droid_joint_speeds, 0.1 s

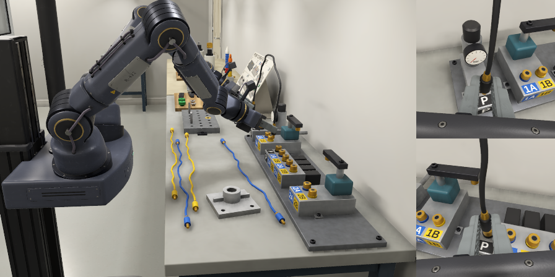R joints -3 46 17 105 -151 32 125, 627 -27 991, 83 27 -49, 32 -95 2, 14. L joints 42 37 39 107 16 -9 -66, 613 236 998, 80 -28 -54, -33 -94 0, 14. Torso joints 541. Base. Camera 322 -1176 1364, 8 94 -33, 100 -9 0

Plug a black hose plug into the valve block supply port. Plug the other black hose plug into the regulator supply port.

[0.02, 0.20, 0.01, -0.17, -0.06, 0.02, -0.01, 1.00, -0.21, 0.27, -0.15, -0.24, -0.04, -0.06, -0.03, 1.00, 0.001, 0.000, 0.000, 0.00]
